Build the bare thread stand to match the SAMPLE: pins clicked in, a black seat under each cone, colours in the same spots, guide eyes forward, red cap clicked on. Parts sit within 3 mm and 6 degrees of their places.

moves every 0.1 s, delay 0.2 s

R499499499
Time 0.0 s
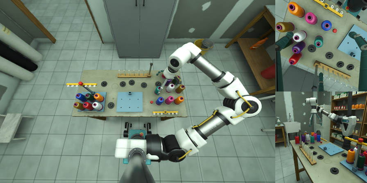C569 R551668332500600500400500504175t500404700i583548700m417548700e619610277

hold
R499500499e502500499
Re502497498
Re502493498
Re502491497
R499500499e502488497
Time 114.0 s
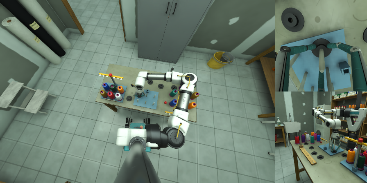C569 R506750340500600500584500554038t500476699i524513699m479513699e590651328

R499456499m498501500
R499450499t500498500
R499451499m499500500e504474495
R498457499e502478496
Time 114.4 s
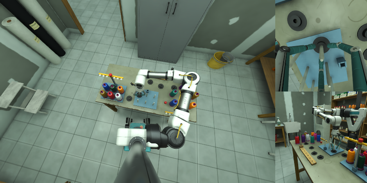C569 R506737340500600501584500554041t500474699i524513699m477514699e591644327

R492471497t500499500i500501500m499500500e498485499
R483487494e489492504
R472502491
R461514487
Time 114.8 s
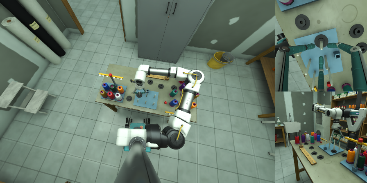C569 R504725339500600500584500554042t500473699i524514699m476514699e590637327

R454522485499500500500
R451525484
R454524484
R460522486
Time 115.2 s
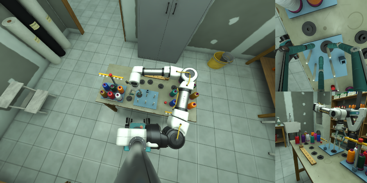C569 R492731336500600500584500554043t500472699i524514699m476514699e576641333

R470523489
R481525493
R489524496
R495519498
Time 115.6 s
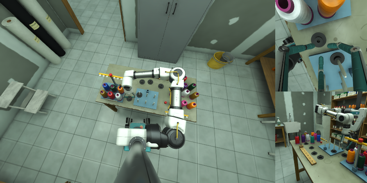C569 R480739332500600499584500554043t500472699i524514699m476514699e565646336

R498512498
hold
hold
R499500499
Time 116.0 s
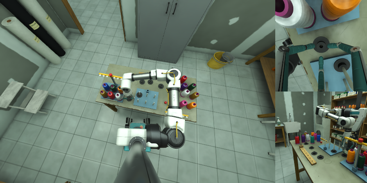C569 R478745331500600499584500554043t500472699i524514699m476514699e564649336

hold
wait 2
R499504499
R499509499
R499516499500500499500
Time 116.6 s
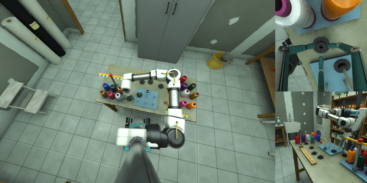C569 R478746331500600499584501554043t500472699i524514699m476514699e564650336

R499518499
R499516499501500499500
R499512499t500501500i498499500m502499500
R499507499t500504500i496498500m504498500
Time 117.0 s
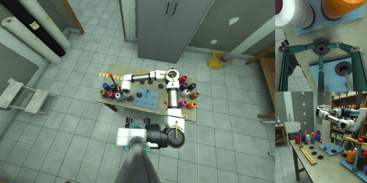C569 R478752331500600499584500554043t500472699i524514699m476514699e562653336

R499504499e500501500
Rt500503500i496498500m504498500e501499500
Rt500503500i496497500m504498500
Rt500503500m504498500
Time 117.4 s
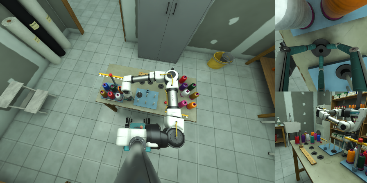C569 R478754331501600500584499554034t500476699i520512699m480512699e562654336

Rt500503500i496497500m504498500
Ri496497499m504498499
Rt500510497i486492495m514492495
R499495499t500517494i477487490m523487490
R499488499t500520493i474485489m525486489
R499475499t500518494
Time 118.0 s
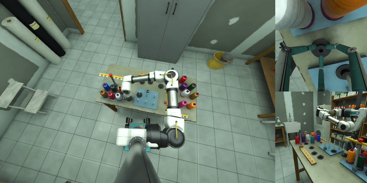C569 R478754331501600500584499554028t500479699i518510699m483510699e562653336

R500461499
R502449498
R505443496i474485489
R511446494
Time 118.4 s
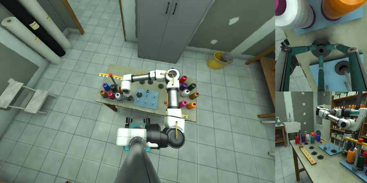C569 R478745331501600500584499554027t500480698i517510699m484509699e563647336

R518455491
R527464487e530478491
R536468482e540478487
R540471480
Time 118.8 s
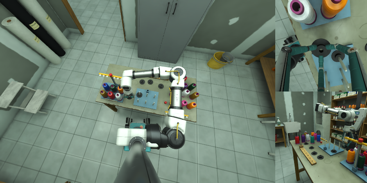C569 R484726328500600500584500554027t500480698i517510699m484509699e571638334

R539473480
R533484483m525488490
R525499487
R516510492
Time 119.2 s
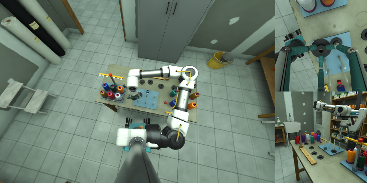C569 R495718323500600501584500554027t500480698i517510699m484509699e584631328

R508513495
R503510497
R500506498
R499502499
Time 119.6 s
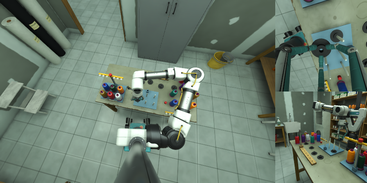C569 R501721320500600500584500554027t500480698i517510699m484510699e588634327

hold
hold
hold
hold
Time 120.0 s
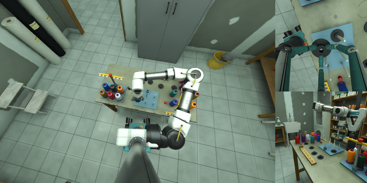C569 R501721320501600500584499554027t500480698i517510699m484510699e587634327

R499504499
R499509499
R499514499
R499516500
R499523500
R499530499i474484488m525489490
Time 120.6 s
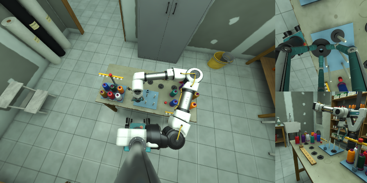C569 R501725320501600500584499554027t500480698i517510699m484510699e587636328

R499539499e498521504
R499545498e498524504
R499543499e498523503
R500538499t500512496i480488492m519491493
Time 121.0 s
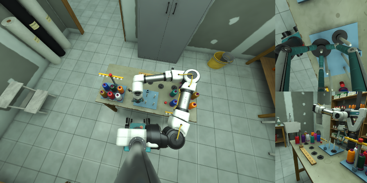C569 R501736320501600500584499554027t500480698i517510699m484510699e586643329

R500528499t500504499i493496498m507497498
R499518499t500499500i501500500m499500500
R499509499t500499500i501501500m499501500
Rt500499500i501501500m499501500
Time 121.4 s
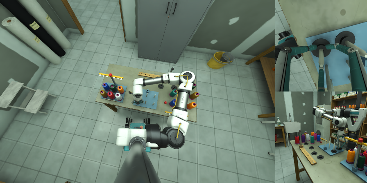C569 R501750320501600500584499554029t500479698i518510699m483510699e585650330

Rt500498500i502501500m499501500
Rt500497500i503502500m497502500
hold
Rt500500499i503502500
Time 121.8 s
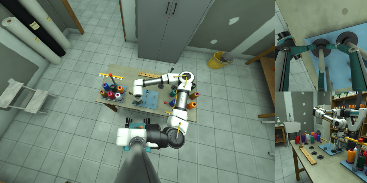C569 R501750320501600500584499554033t500476698i520511699m481512699e584650331

Rt500501500
hold
R499500499
Rm501500500
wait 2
R499493500
R499484500
R499469500t500499500m498501500
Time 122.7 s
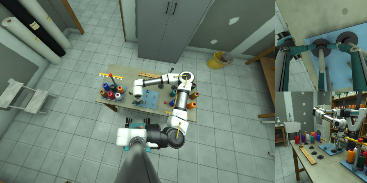C569 R501750320501600500584499554037t500476698i523513699m480513699e584650331

R499456499t500498501
R498446499t500497501m497501500
R499441500e510466492
R500446505i501500500
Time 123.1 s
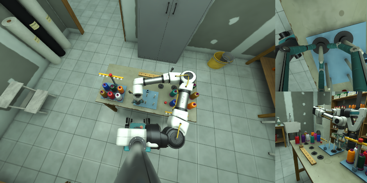C569 R501740320501600500584499554039t500475699i523513699m478514699e586643329

R502455512t500498500i502501500m498500500
R505473526
R508488541
R511501553
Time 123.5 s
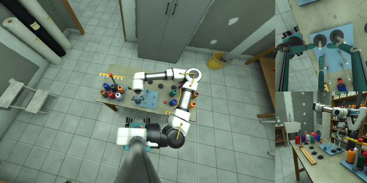C569 R502724326500600500584499554043t500472699i524514699m476514699e589637328

R512508560
R512512563500501501500
R513513564
R513514564
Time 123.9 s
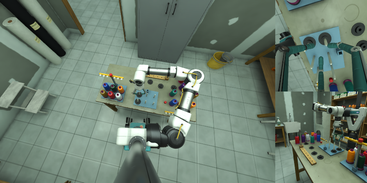C569 R506725342501600499584500554044t500472699i525514699m475514699e592640327

R513514564e494511505
R512514563
R512515560
R510521551
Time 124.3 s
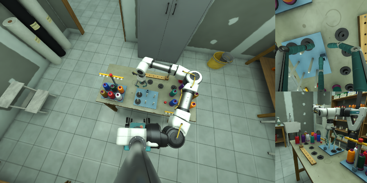C569 R511729364500600499585501553044t500472699i525514699m475514699e590644328

R508530538
R505535524
R502533513
R500526505
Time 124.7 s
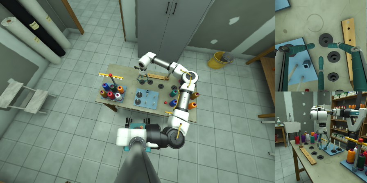C569 R514736380500600499585501553044t500472699i525514699m475514699e585649330

R499518501
R499509500
hold
hold
